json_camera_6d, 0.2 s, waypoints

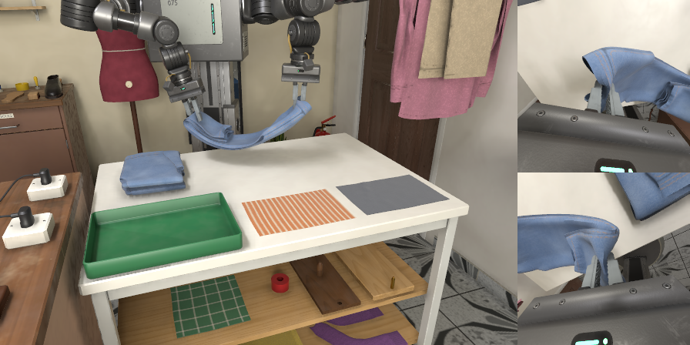R -207 -180 1279, 28 89 37, -95 22 21, 14. L 122 -206 1176, -3 91 41, -99 -7 9, 9. Base. Camera 1313, -2 -91 -41
{"right": {"position": [-0.207, -0.180, 1.279], "rotation": [-0.109, 0.409, -0.906, -0.953, 0.217, 0.212], "gripper": 0.014}, "left": {"position": [0.122, -0.206, 1.176], "rotation": [-0.115, 0.403, -0.908, -0.993, -0.071, 0.094], "gripper": 0.009}, "base": [0.000, 0.000, 0.000]}

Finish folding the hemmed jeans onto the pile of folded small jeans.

{"right": {"position": [-0.208, -0.181, 1.279], "rotation": [-0.111, 0.409, -0.906, -0.953, 0.215, 0.214], "gripper": 0.007}, "left": {"position": [0.122, -0.207, 1.177], "rotation": [-0.117, 0.402, -0.908, -0.993, -0.071, 0.096], "gripper": 0.005}, "base": [0.000, 0.000, -0.104]}
